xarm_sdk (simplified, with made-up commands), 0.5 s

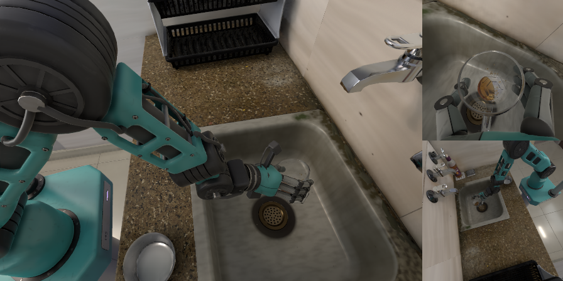R 638 -41 936, 87 -6 -49, 15 -92 37, 69, tips 0 -44 122, 19 40 123, 0 40 123, -19 39 123. Camera 414 -219 1416, 11 60 -79, 96 -27 -8
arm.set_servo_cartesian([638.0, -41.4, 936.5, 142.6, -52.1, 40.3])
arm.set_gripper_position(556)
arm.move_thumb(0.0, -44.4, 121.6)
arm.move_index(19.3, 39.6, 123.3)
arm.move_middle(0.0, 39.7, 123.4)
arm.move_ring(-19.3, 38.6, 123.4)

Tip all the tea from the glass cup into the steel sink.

arm.set_servo_cartesian([646.8, -63.5, 922.8, 139.2, -51.1, 42.1])
arm.set_gripper_position(439)
arm.move_thumb(0.0, -24.2, 120.6)
arm.move_index(19.3, 28.3, 123.0)
arm.move_middle(0.0, 28.3, 123.1)
arm.move_ring(-19.3, 28.3, 123.1)
